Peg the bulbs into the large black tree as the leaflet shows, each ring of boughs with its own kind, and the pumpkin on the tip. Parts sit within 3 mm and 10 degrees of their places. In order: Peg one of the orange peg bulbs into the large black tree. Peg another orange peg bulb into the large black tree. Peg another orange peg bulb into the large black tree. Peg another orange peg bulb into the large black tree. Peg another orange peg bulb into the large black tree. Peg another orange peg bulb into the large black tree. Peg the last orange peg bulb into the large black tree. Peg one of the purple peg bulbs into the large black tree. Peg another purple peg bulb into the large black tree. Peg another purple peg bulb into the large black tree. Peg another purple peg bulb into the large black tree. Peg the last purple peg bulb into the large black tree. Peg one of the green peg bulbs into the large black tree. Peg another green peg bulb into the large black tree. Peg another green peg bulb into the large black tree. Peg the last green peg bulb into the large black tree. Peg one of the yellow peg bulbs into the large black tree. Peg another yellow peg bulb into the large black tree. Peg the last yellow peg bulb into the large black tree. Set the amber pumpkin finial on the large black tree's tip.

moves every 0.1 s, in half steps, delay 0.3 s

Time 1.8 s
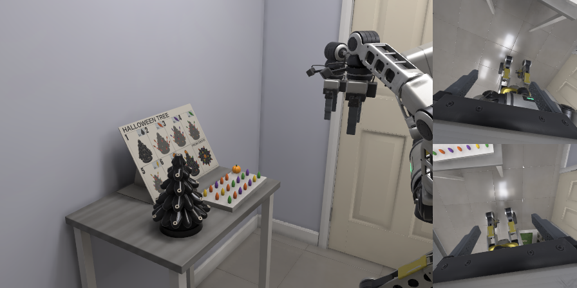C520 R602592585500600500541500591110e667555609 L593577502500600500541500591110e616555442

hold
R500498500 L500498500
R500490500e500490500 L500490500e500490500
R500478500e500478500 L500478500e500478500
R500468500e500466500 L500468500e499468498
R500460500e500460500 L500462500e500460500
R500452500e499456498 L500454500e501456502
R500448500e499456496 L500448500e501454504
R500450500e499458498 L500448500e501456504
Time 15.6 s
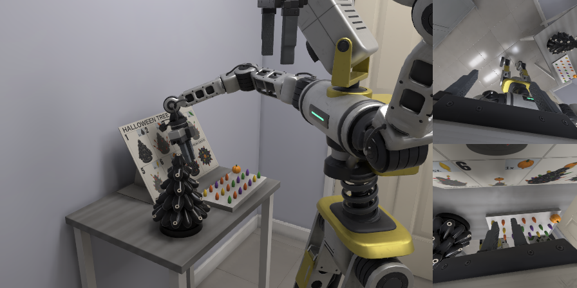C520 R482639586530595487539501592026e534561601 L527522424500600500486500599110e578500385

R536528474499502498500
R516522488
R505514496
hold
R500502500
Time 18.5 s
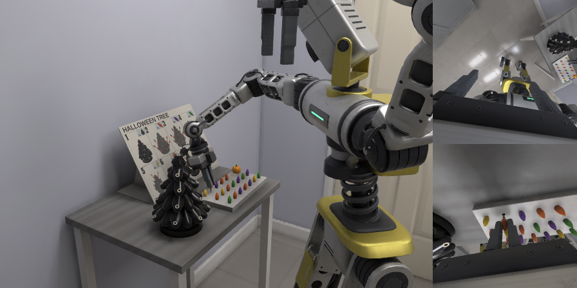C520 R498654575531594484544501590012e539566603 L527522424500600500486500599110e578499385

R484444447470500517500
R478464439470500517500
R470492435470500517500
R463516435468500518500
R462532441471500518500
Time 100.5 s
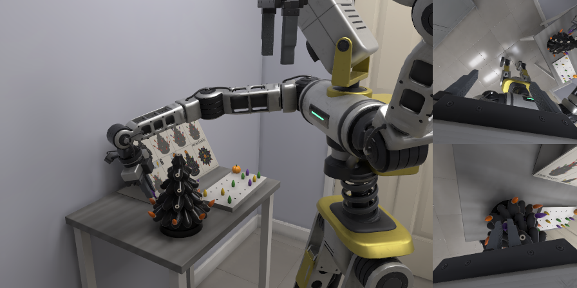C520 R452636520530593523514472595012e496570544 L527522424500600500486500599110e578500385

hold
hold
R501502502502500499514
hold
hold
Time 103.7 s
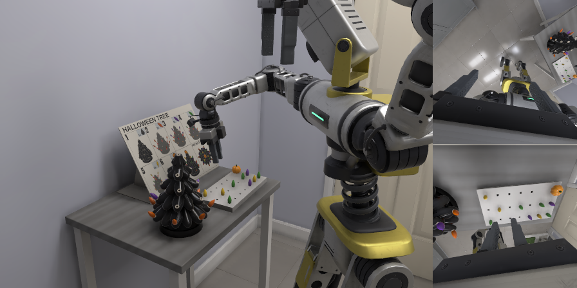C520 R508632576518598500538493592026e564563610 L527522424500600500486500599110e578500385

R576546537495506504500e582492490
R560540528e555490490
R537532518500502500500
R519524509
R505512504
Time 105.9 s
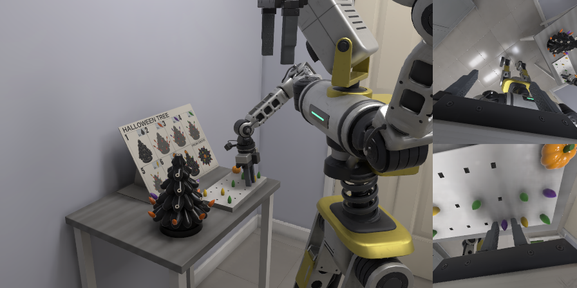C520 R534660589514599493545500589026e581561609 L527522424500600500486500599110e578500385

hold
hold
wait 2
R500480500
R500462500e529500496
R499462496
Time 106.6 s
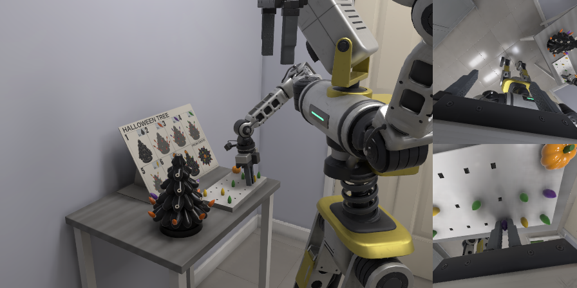C520 R534660589514599493545500589012e581561609 L527522424500600500486500599110e578500385

R495472486
R485478466502498499500
R474478443506496498500
R467476423510492497500
R461474412515490497500
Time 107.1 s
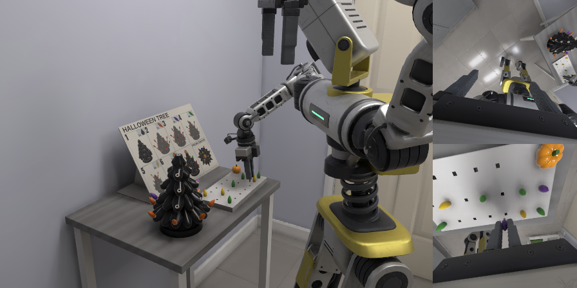C520 R533652587513599494545500589012e585561608 L527522424500600500486500599110e578499385

R458474407516488496500
R459476406516488496500
R459476406516488496500
R458476407516488496500
R457476406516488496500e353504433
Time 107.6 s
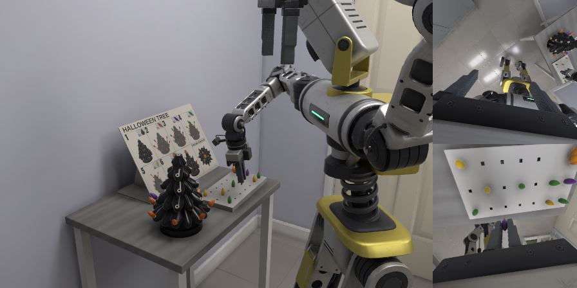C520 R522645562517598509535486592012e556564609 L527522424500600500486500599110e578499385

R455476407516488496500
R453476408516488496500
R453476408515488497500
R449478409515488497500
R447478410516488496500
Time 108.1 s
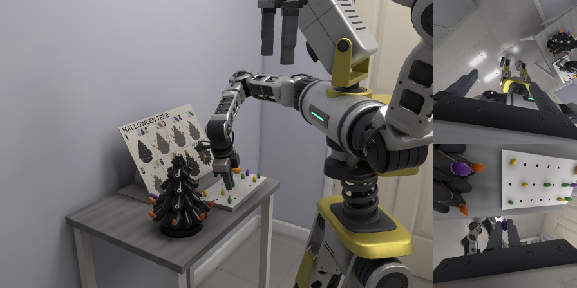C520 R511639540519595525525471592012e525566595 L527522424500600500486500599110e578500385

R444478412516488496500
R441478414516488496500e448478377
R434480419516486496500e461466370
R426482428516486498500e475462373
R420488447514488499500e487482393
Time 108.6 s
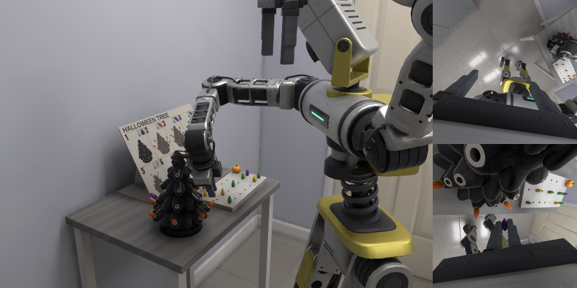C520 R495633514520588543513455588012e499564558 L527522424500600500486500599110e578500385

R417494466512490499500e496498416
R429504487509494499500e500512441
R447510501
R471516511501498502500
R491520514
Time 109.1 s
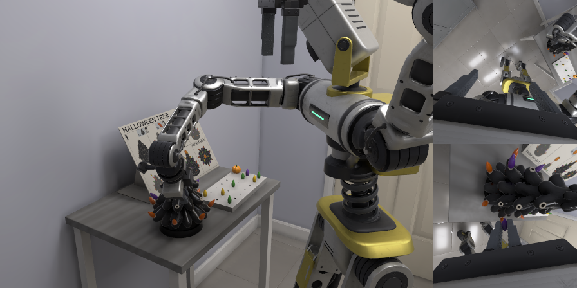C520 R477630501518582555504444583012e495559535 L527522424500600500486500599110e578499385

R499516513
hold
R501502502
hold
R500500500502500499500
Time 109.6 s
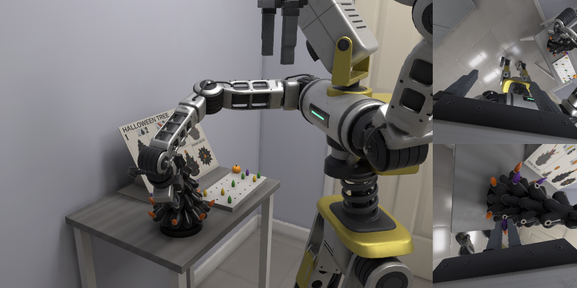C520 R472633504517581556503443582012e495562532 L527522424500600500486500599110e578499385

hold
hold
hold
R502504503
R505508506
R505508506
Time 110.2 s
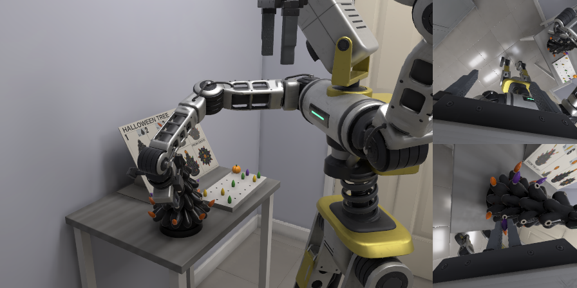C520 R472633504517581556503442582012e495563531 L527522424500600500486500599110e578499385

R504508505
R502510506
R500512510
R501514512
R501514512
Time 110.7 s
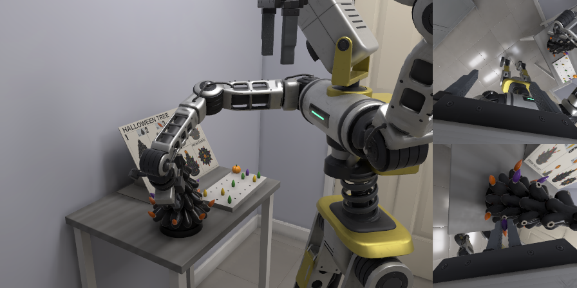C520 R473635505517581556503442582012e495563532 L527522424500600500486500599110e578499385

R500510507
hold
hold
R500502500500500500514
hold
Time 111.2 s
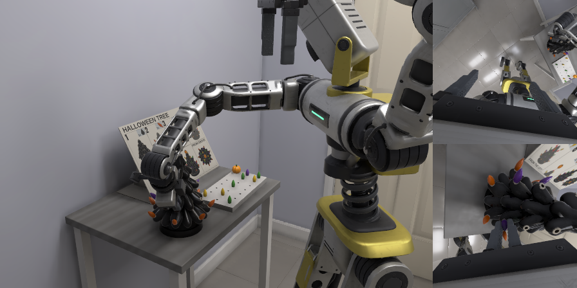C520 R473638507517581556503442582012e495565534 L527522424500600500486500599110e578499385

hold
hold
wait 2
R499476486
R499456471
R500450466
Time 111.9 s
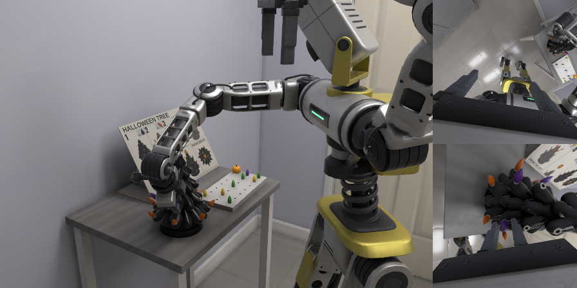C520 R473638507517581556503442582026e495565534 L527522424500600500486500599110e578499385

R506458474e503470483
R525468494498502501500e501460504
R548476515496504501500e502458540
R570482539490508500500
R584490555487512499500
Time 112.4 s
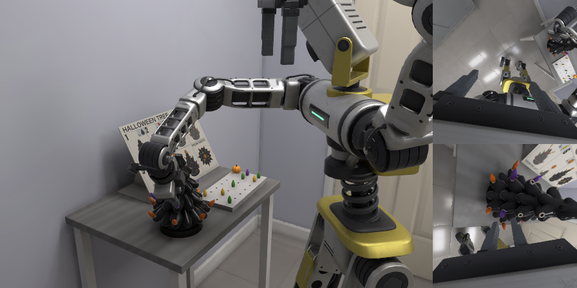C520 R474628501517581556503443582026e495560530 L527522424500600500486500599110e578499385

R585496570484516499500
R578504582483516500500
R567510590483516500500
R561514594484516499500
R554516596484516499500
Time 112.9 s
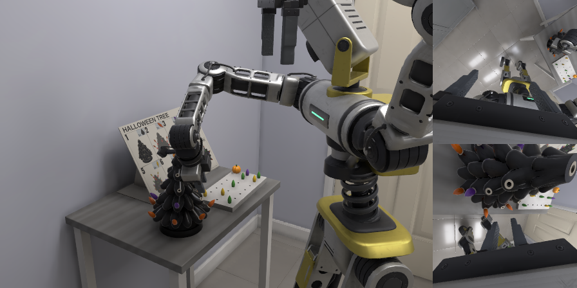C520 R495625516521588544513453588026e500551558 L527522424500600500486500599110e578500385

R551518599483516500500
R547520599483516500500
R544520599484516499500
R541522598484516499500
R540524600484516502500
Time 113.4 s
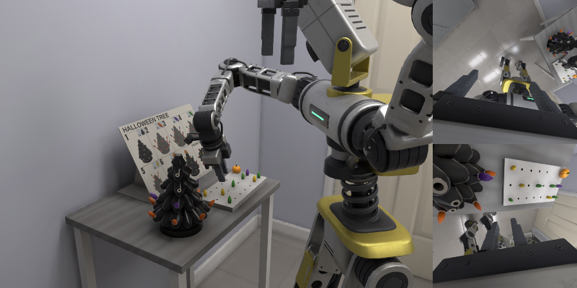C520 R509629540525593528525466591026e515554585 L527522424500600500486500599110e578500385

R538524604484514502500
R535524603486514501500
R532524603486516501500
R532526603486516501500e614526504
R532526603486514501500e598524496
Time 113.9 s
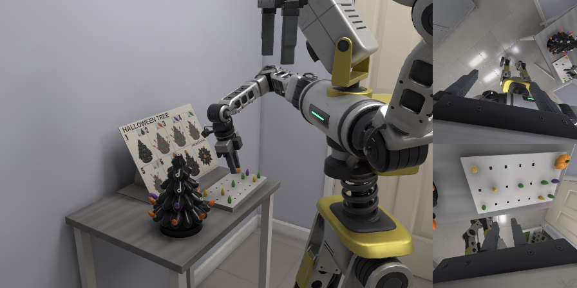C520 R519635566527596509538481591026e552563608 L527522424500600500486500599110e578500385

R532526603486514501500e577520491
R531528601486514501500e557512491
R530528599487514499500e539510492
R526524587490510500500e521508495
R520522569
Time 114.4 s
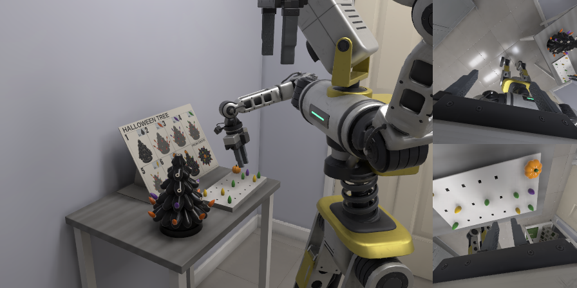C520 R528642594527596491550495586026e581570609 L527522424500600500486500599110e578500385

R512520541
R503518518500500500500
R499512506
R500506503
R500502500
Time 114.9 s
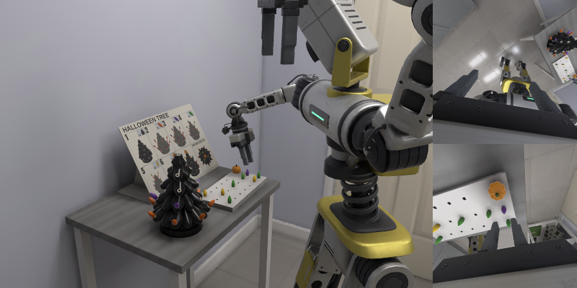C520 R534649612526595482555500583026e586571608 L527522424500600500486500599110e578500385

hold
hold
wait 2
R500522500
R499544498
R499546498
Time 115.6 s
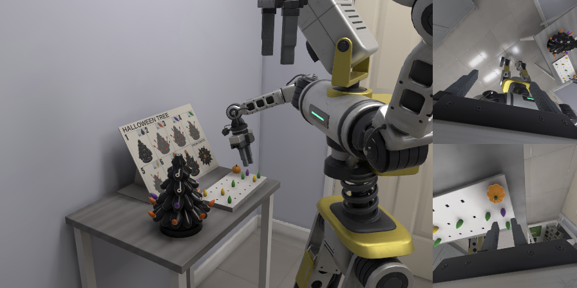C520 R534650612526595483556500583026e585571608 L527522424500600500486500599110e578500385

R500534500e481490504
R500520500e485486503
R500512500e490486503
hold
hold
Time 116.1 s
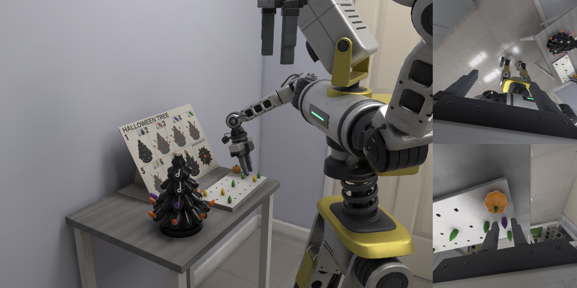C520 R534659612526595482556500583026e580569609 L527522424500600500487500599110e578499385

hold
R500500500500500500474
hold
hold
R500500500
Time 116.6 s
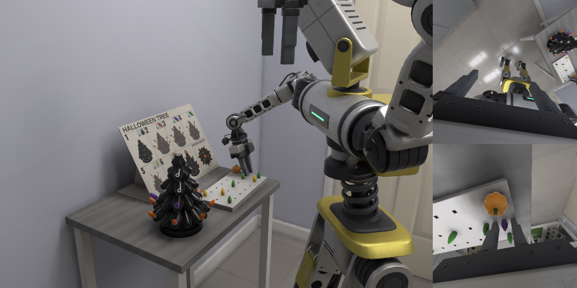C520 R534660612526595483556500583013e579569609 L527522424500600500487500599110e578500385

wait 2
R500478500
R500456500
R498448497501500502500
R492452489
R473454473502498503500
R455454454506494508500e497506500
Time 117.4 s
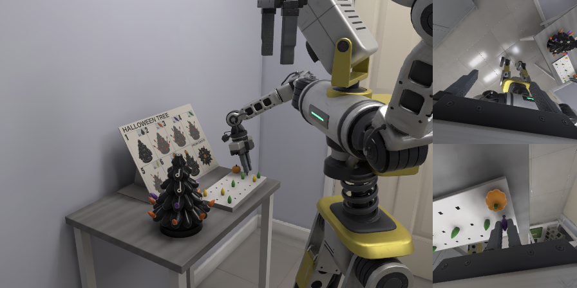C520 R534655612525595483556500583012e582568609 L527522424500600500486500599110e578500385

R441454439507492513500
R434454432508490514500
R432458423509490516500
R435462416507490517500
R441466412507490517500
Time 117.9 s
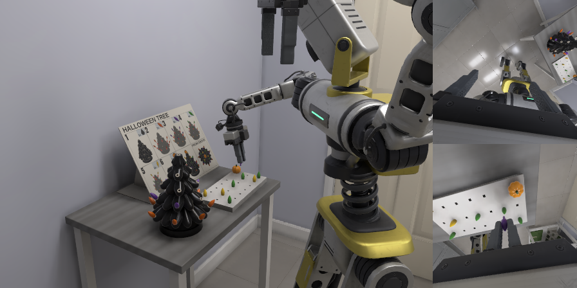C520 R525642603520597487553500585012e583568608 L527522424500600500487500599110e578499385

R447470410507490517500
R453474403507490517500
R458478400508490519500
R465482397509490516500
R471486395509490516500
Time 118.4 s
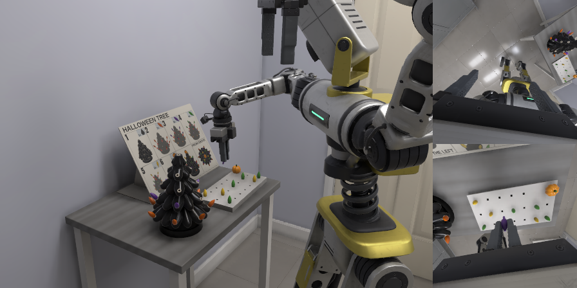C520 R508632580506600497544500590012e570566610 L527522424500600500486500599110e578499385

R476490394507490517500
R480494394507490517500e394478463 Le501500502
R485496393507490517500e387474449
R487498393509492516500e381478430
R490502394508492514500e386488420
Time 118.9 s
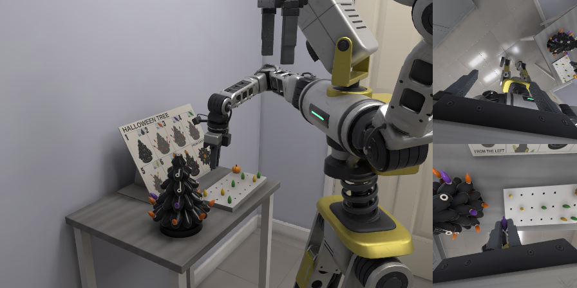C520 R498628550489599506535498594012e541561604 L527522424500600500486500599110e578499385

R490504401507492513500e397494409
R490508421503494510500e425494423
R491514447
R492518476
R495522496500500500500
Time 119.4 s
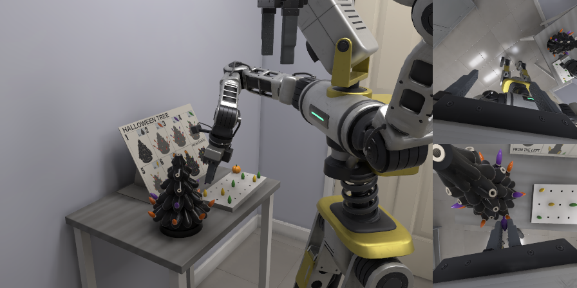C520 R495628522475596513528495596012e513557583 L527522424500600500487500599110e578499385

R495516504
R497508502
hold
hold
hold
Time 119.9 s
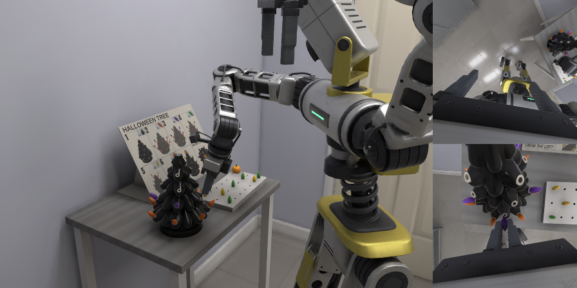C520 R493632518473596513527495596012e510558580 L527522424500600500486500599110e578499385

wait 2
R503508500
R507516503500498500500
R504516502
R500510503
R494510502
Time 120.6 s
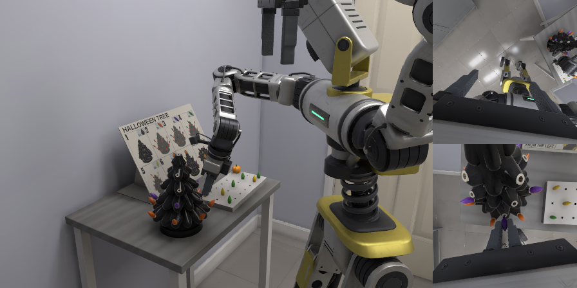C520 R494634518473596512527495596012e510559580 L527522424500600500486500599110e578499385

R491512504
R491514504
R491514504
R494510502
hold
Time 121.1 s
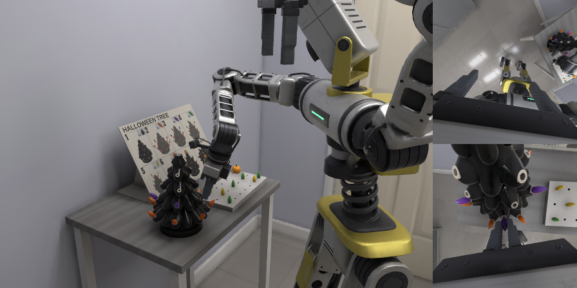C520 R493637519473596512527495596012e510561580 L527522424500600500486500599110e578499385

hold
R498502501500500500514
hold
hold
hold
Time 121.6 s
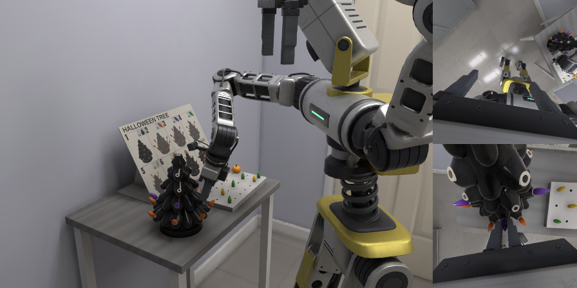C520 R492639519473596512527495596015e510562580 L527522424500600500486500599110e578499385

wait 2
R514480495
R526460491
R527456490
R524464495499502498500
R516476516496504495500
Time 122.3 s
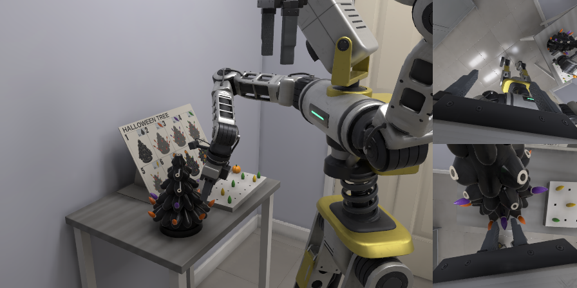C520 R494635518473596512527495596026e511560580 L527522424500600500486500599110e578499385

R511490539496506491500
R508504566492510486500
R512516585490512480500
R524530591487516475500
R536542588487516475500
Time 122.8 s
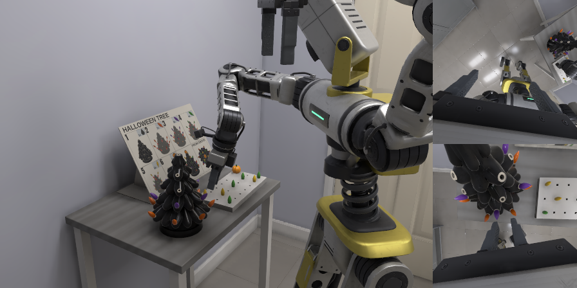C520 R498629523478597510530497595026e515558585 L527522424500600500486500599110e578499385

R544550579487516475500
R549554571488516477500
R545552559490514480500
R535546546492510486500
R521536526496506491500
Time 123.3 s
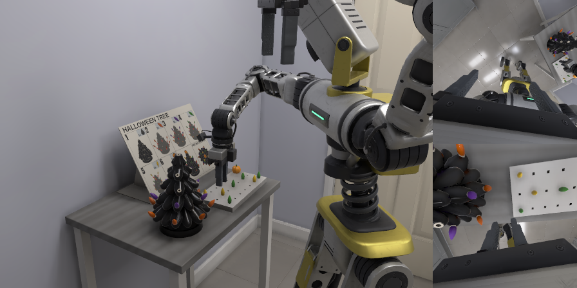C520 R508641548503600499544500590026e545563605 L527522424500600500486500599110e578499385

R510528510
R501516502
R500508500500500500500
hold
hold
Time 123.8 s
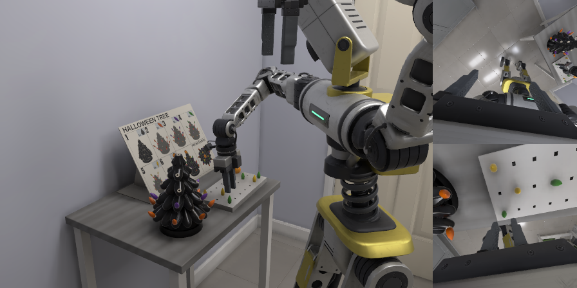C520 R514650554510599495548500588026e550565607 L527522424500600500486500599110e578499385

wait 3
R498522501
R498544501
R498546501
R500534500
R500520500
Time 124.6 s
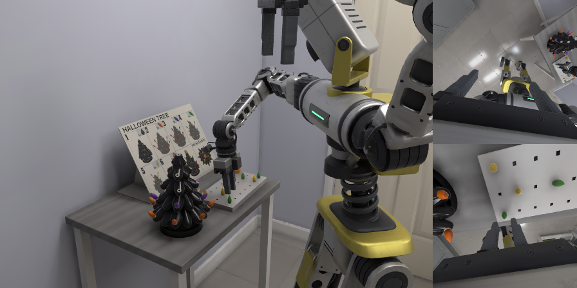C520 R513653554510599494549500587026e548565606 L527522424500600500486500599110e578499385

R500510500
R500504500
hold
hold
R500500500500500500474
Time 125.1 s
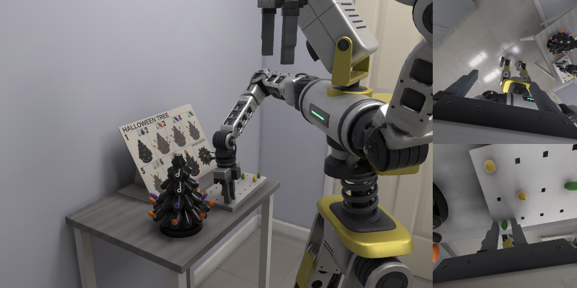C520 R513660554510599494549500587026e545567605 L527522424500600500486500599110e578499385

hold
hold
hold
hold
hold
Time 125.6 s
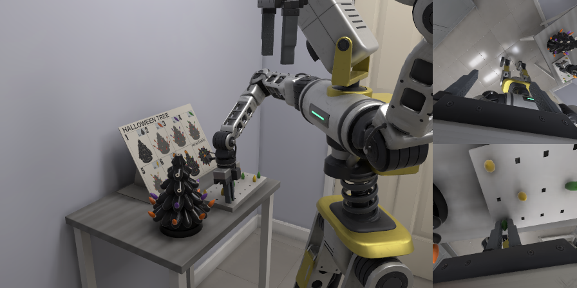C520 R513660554510599494549500587012e545567605 L527522424500600500486500599110e578499385

R500478500
R500456500
R494440499494502499500
R486432498488504497500
R468422496478506496500
R449418495471508494500
R434420491467508495500
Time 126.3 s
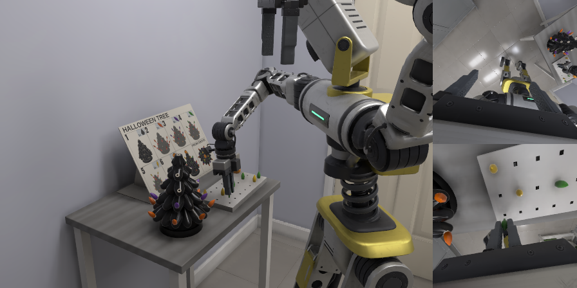C520 R512650554510599492549502587012e549565607 L527522424500600500486500599110e578499385

R423426486464508494500
R416436482464510494500
R409448479467510495500
R405460477467510495500
R408470475469508495500e432496470 Le500502500
